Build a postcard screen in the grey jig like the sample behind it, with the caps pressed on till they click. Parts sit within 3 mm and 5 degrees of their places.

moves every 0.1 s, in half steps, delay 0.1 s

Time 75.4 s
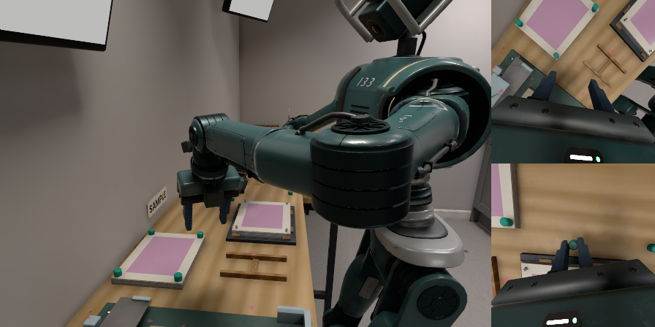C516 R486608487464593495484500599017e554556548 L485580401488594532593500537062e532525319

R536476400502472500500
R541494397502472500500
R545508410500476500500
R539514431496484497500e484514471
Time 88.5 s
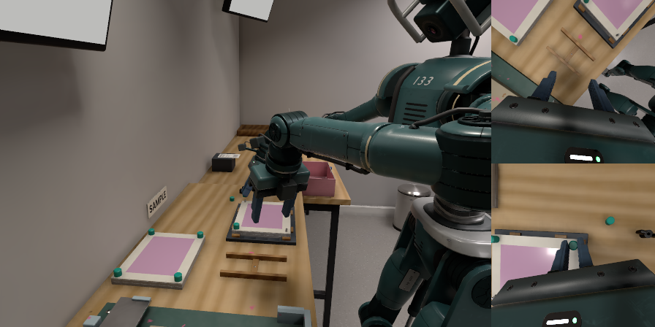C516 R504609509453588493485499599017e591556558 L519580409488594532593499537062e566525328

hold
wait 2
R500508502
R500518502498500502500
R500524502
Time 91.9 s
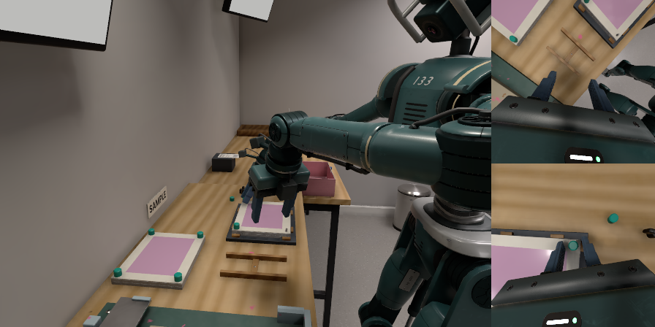C516 R504614509453588493485500599033e591558557 L519580409488594532593499537062e566525328

R500474500
R502448500
R508432503498502498500e497468518
R535454520493512493500
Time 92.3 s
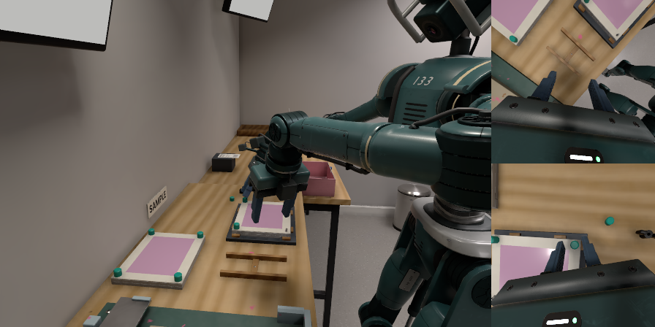C516 R505604510453588493485500599033e591554560 L519580409488594532593499537062e566525328

R565490539488522488500
R584510556486528486500
R589512565490530486500
R586508568496530487500
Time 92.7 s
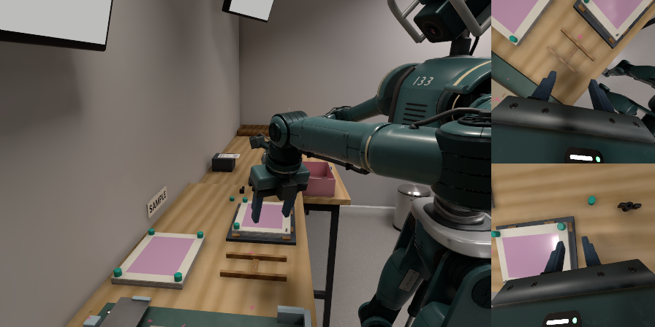C516 R520604520459591494504509600033e604549568 L519580409488594532593499537062e566525328

R586504572500530488500
R583504574504528488500
R581506574506526489500
R576510569506522489500
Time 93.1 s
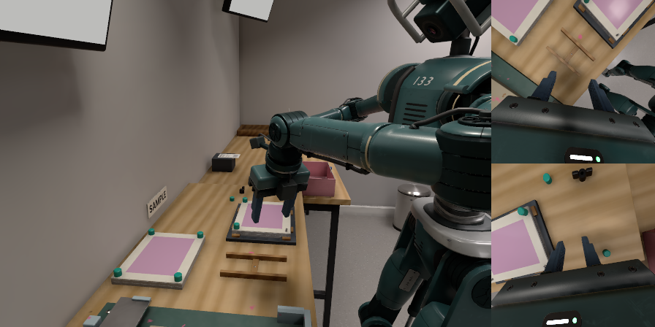C516 R538605536466594503525506597033e619540575 L519580409488594532593499537062e566525328

R569512560508520491500
R550510542507514493500
R530506527505508495500
R512504512502504498500
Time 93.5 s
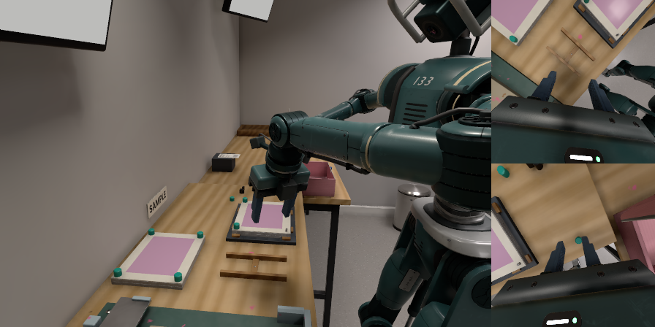C516 R549606545472595510535500594033e626533578 L519580409488594532593499537062e566525328

R505502505
hold
hold
R498500500
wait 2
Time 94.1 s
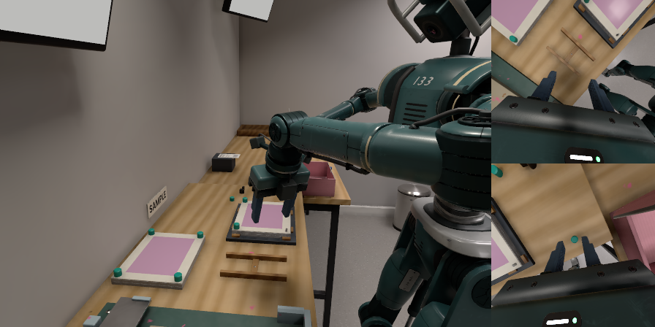C516 R549607546472595511536500593033e627533578 L519580409488594532593500537062e566525328

hold
hold
R498500500
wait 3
R500512500
R500528500
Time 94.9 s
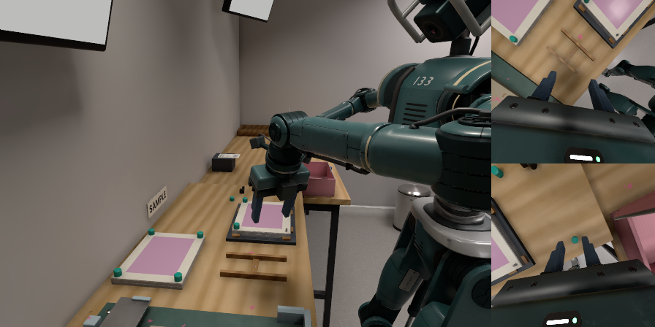C516 R549607546472595511536500593033e627533578 L519580409488594532593499537062e566525328

R500552500500500498500
R500566500
R500560500
R500538500
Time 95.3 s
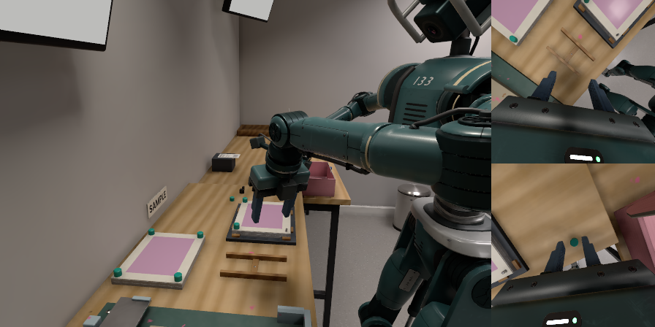C516 R549618546473596511536499593033e625539576 L519580409488594532593499537062e566525328

R500518500
R502506500
hold
R500500500500500500467
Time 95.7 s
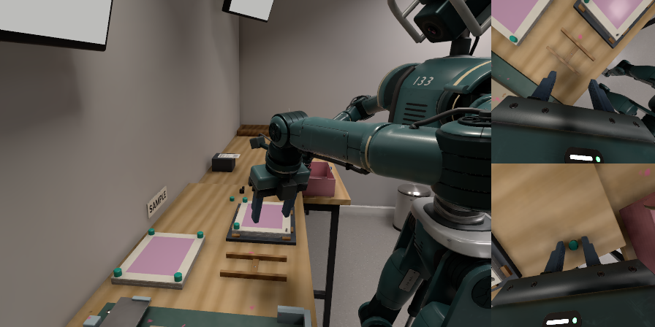C516 R549622546473596511536499593033e624540576 L519580409488594532593499537062e566525328

hold
R500500500
hold
hold
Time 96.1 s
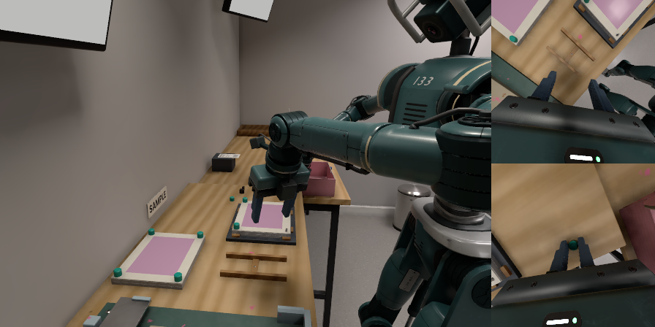C516 R549622546473596511536500593017e624540576 L519580409488594532593499537062e566525328

hold
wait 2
R500488498
R501470494
R500444486
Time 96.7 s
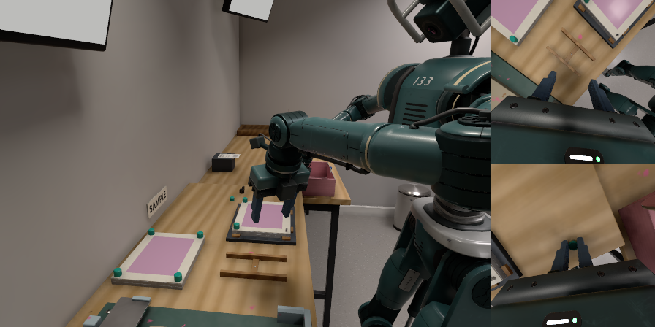C516 R549619545473595511536500593017e625539576 L519580409488594532593499537062e566525328

R498426477500498500500
R489430452500486500500
R483446426500472500500
R478466407500464500500e455528489
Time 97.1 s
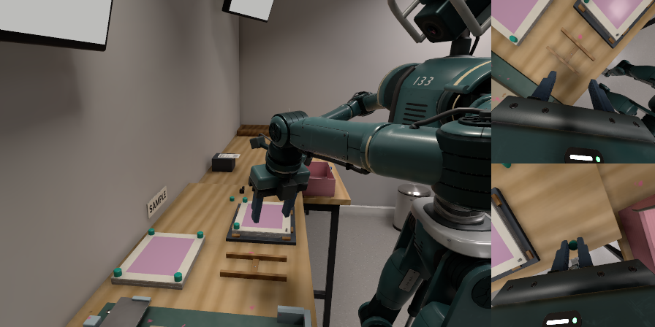C516 R547605536471595509527499596017e622538576 L519580409488594532593500537062e566525328

R477482403500462500500
R477494403498462500500
R479502405498462500500
R480512412500466500500
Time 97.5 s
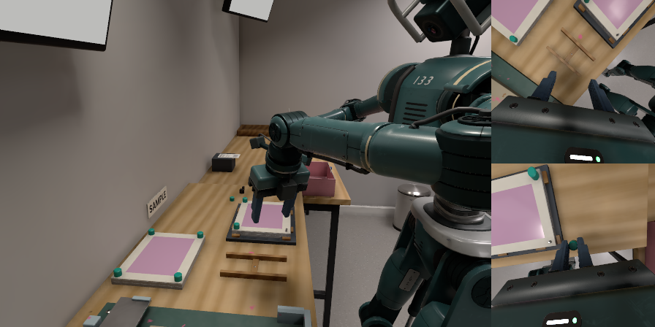C516 R543602516470595500499500600017e611547572 L519580409488594532593500537062e566525328

R481522426500470500500
R489528456500482500500
R497528481
R501518496500498500500
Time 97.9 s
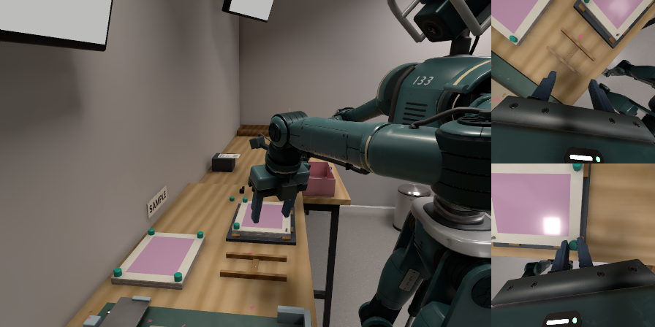C516 R540607505470595496485500599017e604553567 L519580409488594532593499537062e566525328

R500508500
hold
hold
hold
R500508502
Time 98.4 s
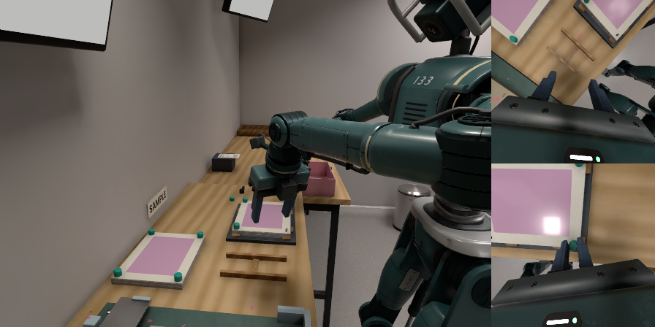C516 R540608505470595496485500599017e604553567 L519580409488594532593499537062e566525328

R502516502
R502522502
R500526502
R502530500
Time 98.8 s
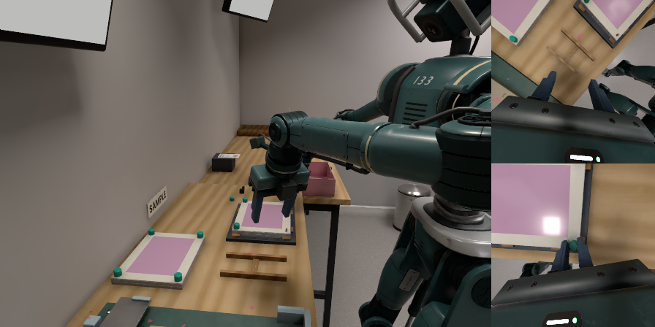C516 R540613505471595496485500599017e605555566 L519580409488594532593500537062e566525328

R502530500
R506536501
R506542501
R508538501
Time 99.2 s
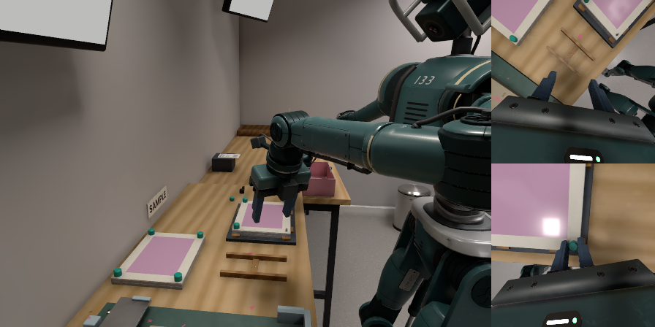C516 R540614505468595496485500599017e606555566 L519580409487594532593500537062e566525328

R508538503499502496500
R508540503
hold
hold
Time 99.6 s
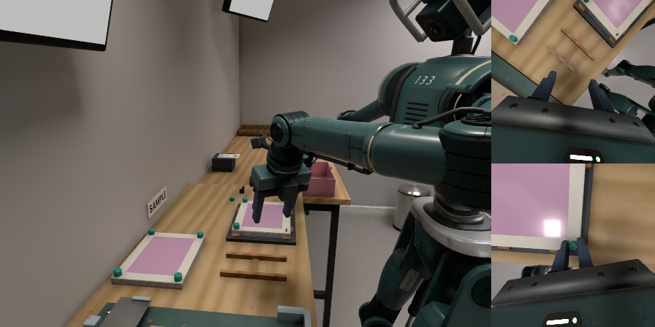C516 R540614505467594495485500599017e606555566 L519580409487594532593500537062e566525328

R504516501501500492500
R502496500e488492500
R502492500
R500492500
R500494500
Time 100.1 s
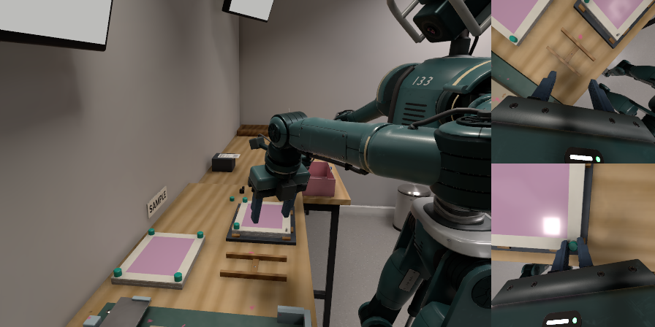C516 R540614505470595495485500599017e605554566 L519580409488594532593499537062e566525328

hold
hold
hold
hold
R500494500
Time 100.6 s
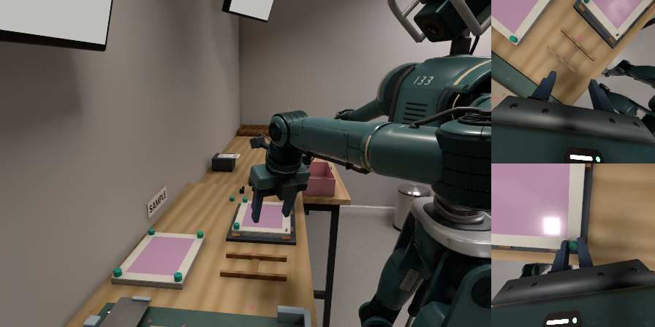C516 R540613505470595495485500599017e605554566 L519580409488594532593500537062e566525328

R500488500
R500484500
R500486500
R500490500
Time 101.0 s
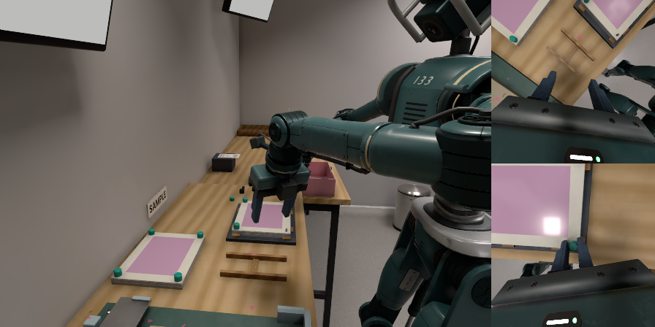C516 R540610505470595496485500599017e605553567 L519580409488594532593499537062e566525328

hold
R500498500
hold
hold
hold
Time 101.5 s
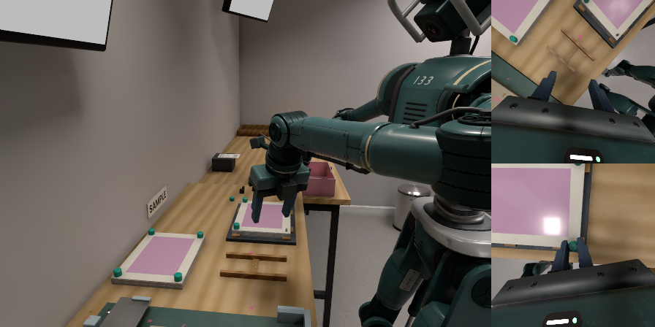C516 R540609505470595496485500599017e604553567 L519580409488594532593499537062e566525328

R500506500
R500512500
R500518500
R498520500
R500518500
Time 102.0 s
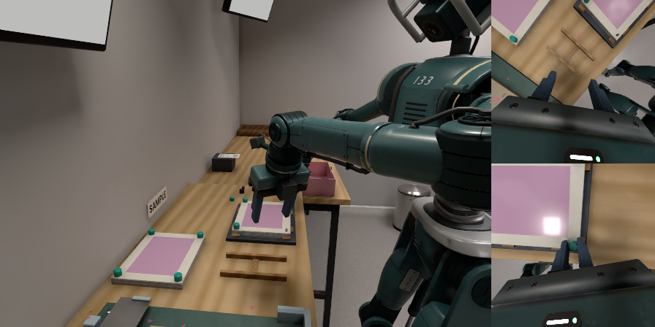C516 R540612505470595496485500599017e605554566 L519580409488594532593499537062e566525328

R500512500500500500513
R500506500
hold
hold
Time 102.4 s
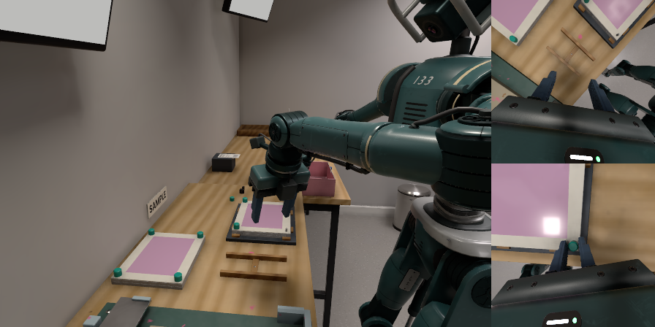C516 R540614505470595496485500599030e605555566 L519580409488594532593499537062e566525328

R500498500
R500490500
R502480500
R500474500
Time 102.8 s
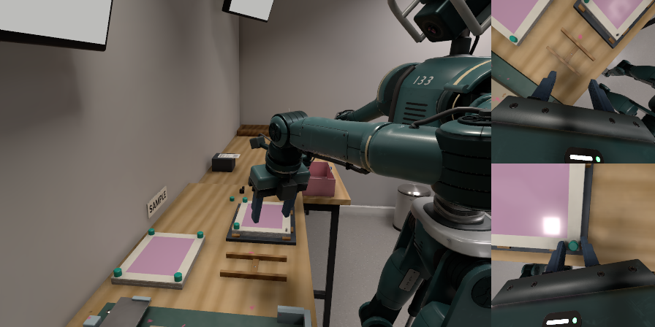C516 R540613505470595495485500599030e605554567 L519580409488594532593499537062e566525328

R496476499
R496486499
hold
hold
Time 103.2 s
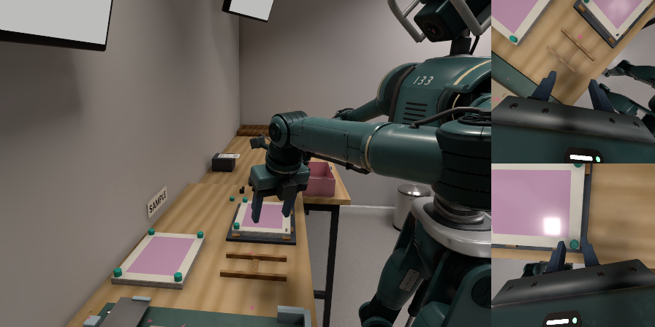C516 R540609505470595496485500599030e604553567 L519580409488594532593499537062e566525328

R500500500500500500470
hold
hold
hold
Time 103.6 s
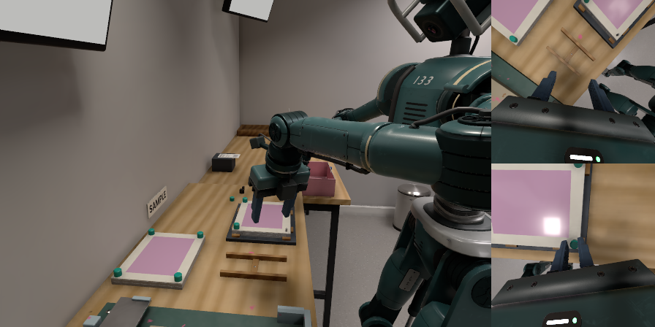C516 R540609505470595496485500599009e604553567 L519580409488594532593499537062e566525328

hold
hold
hold
R500508500
R500516500
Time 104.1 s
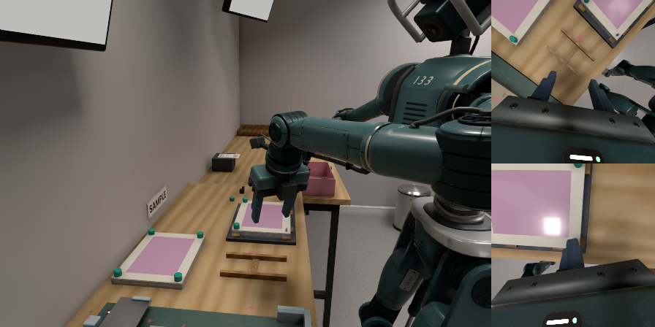C516 R540609505470595496485500599000e604553567 L519580409488594532593499537062e566525328

R502524500
R504530501
R506540503
R504546503500500498500
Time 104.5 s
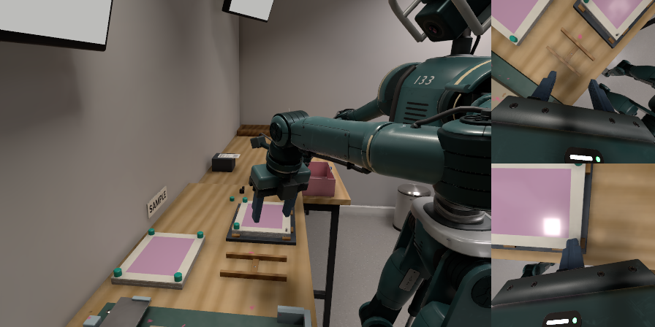C516 R540611505469595496485500599000e605554567 L519580409487594532593500537062e566524328

R506548503
hold
hold
R504532503
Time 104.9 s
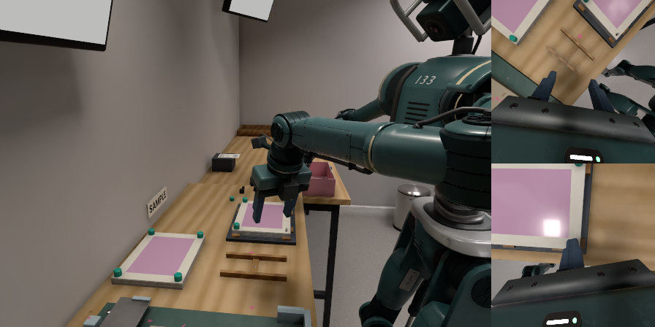C516 R540611505467594496485499599000e605554567 L519580409487594532593500537062e566525328

R502516502
R500500500
R498488500
R498486500
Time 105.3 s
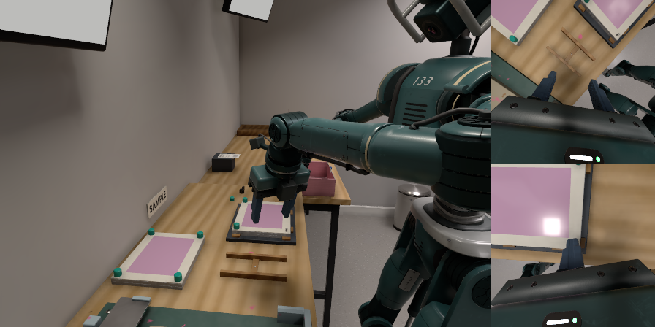C516 R540610505470595496485500599000e604554566 L519580409488594532593499537062e566525328

R500490500
hold
hold
R500502500
hold
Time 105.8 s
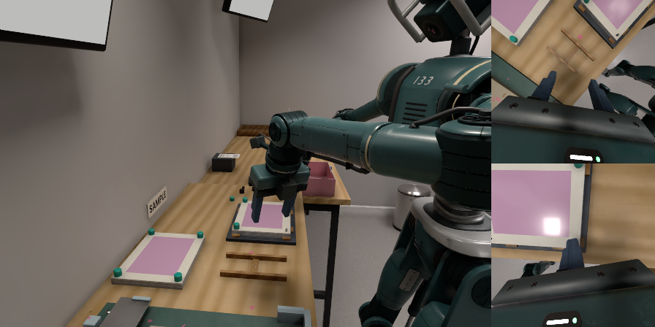C516 R540609505470595496485500599000e604553567 L519580409488594532593500537062e566525328

R500504500
R500502500500500500530
hold
hold
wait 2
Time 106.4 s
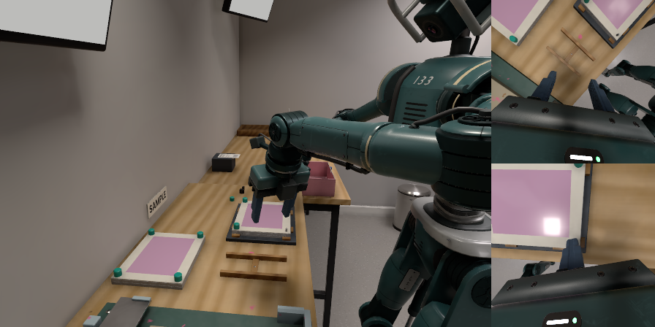C516 R540609505470595496485500599000e604553567 L519580409488594532593499537062e566525328

hold
hold
hold
hold
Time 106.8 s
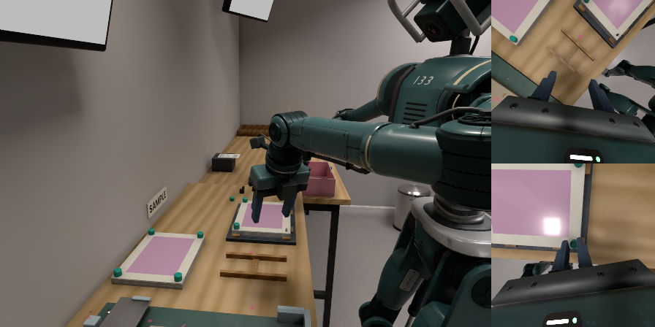C516 R540609505470595496485500599024e604553567 L519580409488594532593499537062e566525328

hold
R502502500
R504508501
R506516501
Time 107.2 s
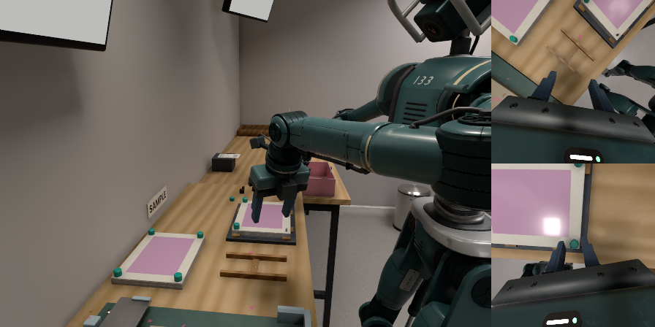C516 R540610505470595496485500599030e605554567 L519580409488594532593499537062e566525328

R504520501
R502520500
R500512500
R500506500
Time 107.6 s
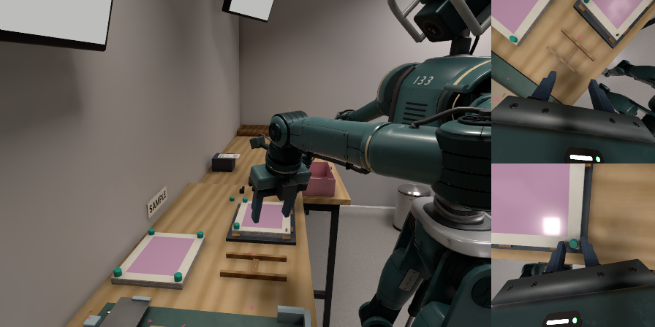C516 R541613505470595496485500599030e605555566 L519580409488594532593499537062e566525328

hold
R500500500500500500470
hold
hold
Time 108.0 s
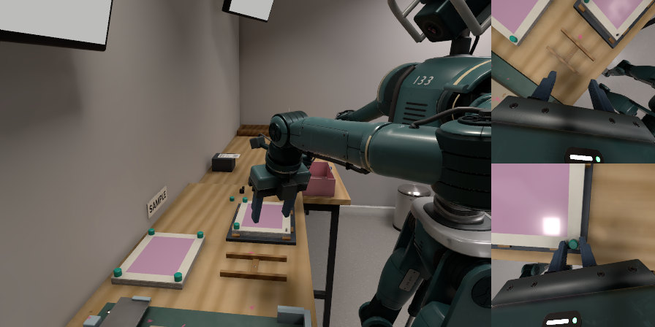C516 R541613505470595496485500599018e605555566 L519580409488594532593499537062e566525328

hold
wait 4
R500496500
R500492500
R500492500
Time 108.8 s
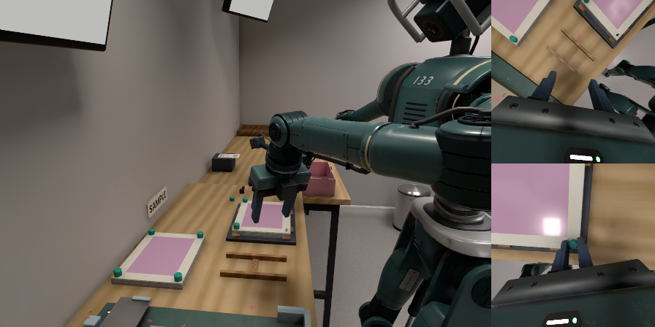C516 R541613505470595496485500599017e605555566 L519580409488594532593499537062e566525328

R500494500
hold
hold
hold
hold
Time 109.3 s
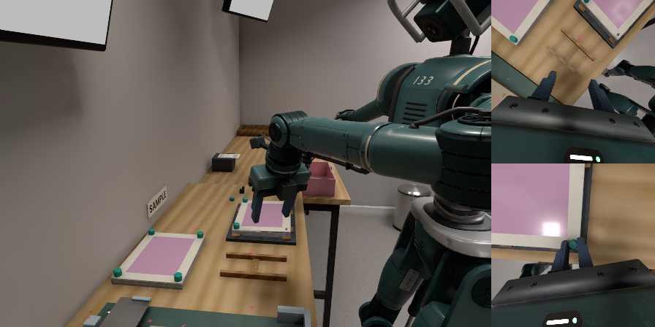C516 R541612505470595496485499599017e605554566 L519580409488594532593499537062e566525328

hold
R500502500
R500506500498500500516
hold
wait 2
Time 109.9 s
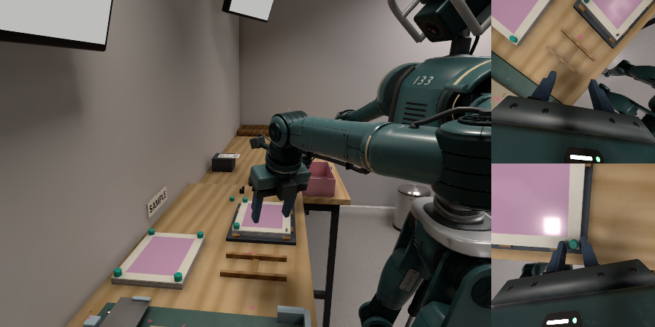C516 R541613505470595495485500599033e605555567 L519580409488594532593500537062e566525328

hold
R500488500
R500472500
R496446501
R487426504500502500500
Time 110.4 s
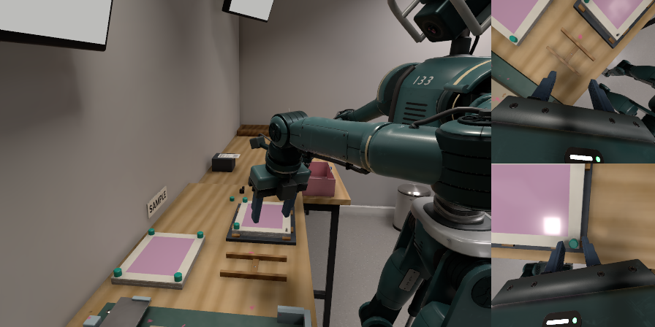C516 R541609506470595495485500599033e605553567 L519580409488594532593499537062e566525328

R463422516500506500500
R434434530500510498500e462476496
R412456543500512498500
R403476549500514500500
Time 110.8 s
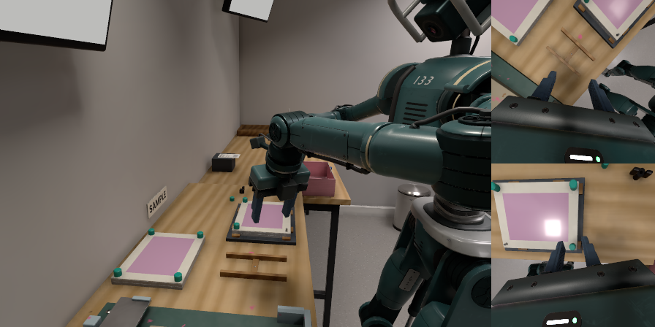C516 R531594510470595497490500599033e598548566 L519580409488594532593500537062e566525328

R403496551500516500500
R403512551500516502500
R405528550502514502500
R409540548502514502500
